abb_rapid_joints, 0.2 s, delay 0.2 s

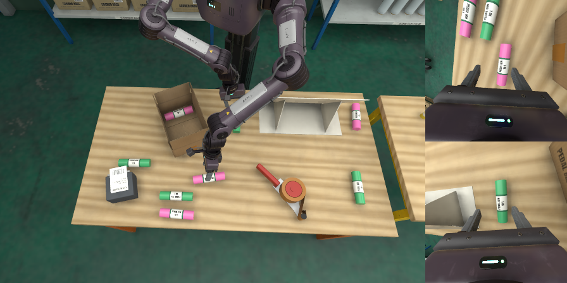R joints 82 -10 -116 95 -47 -17 -17, 293 182 129, 6 32 -94, 46 -85 -26, 70. L joints 89 30 -123 70 -44 -4 -98, 640 227 130, 33 0 -94, -74 -61 -26, 70. Torso joints 844. Base. Camera 898 418 1153, -35 -21 -91, -51 86 -1
T_ROB_R: MoveAbsJ [82.5,-9.7,-116.4,95.4,-47.4,-17.5,-16.7], vmax, fine, tool0;
T_ROB_R: g_MoveTo 69.5;
T_ROB_L: MoveAbsJ [88.6,30.0,-122.9,70.0,-43.6,-3.8,-98.2], vmax, fine, tool0;
T_ROB_L: g_MoveTo 69.7;
Set_torso [844.4];
Set_base [0.0,0.0,0.0];

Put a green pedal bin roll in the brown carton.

T_ROB_R: MoveAbsJ [66.8,-11.2,-119.9,80.4,-41.4,-22.3,-30.3], vmax, fine, tool0;
T_ROB_R: g_MoveTo 63.5;
T_ROB_L: MoveAbsJ [75.9,25.0,-121.8,56.3,-36.0,-3.6,-103.7], vmax, fine, tool0;
T_ROB_L: g_MoveTo 67.9;
Set_torso [845.9];
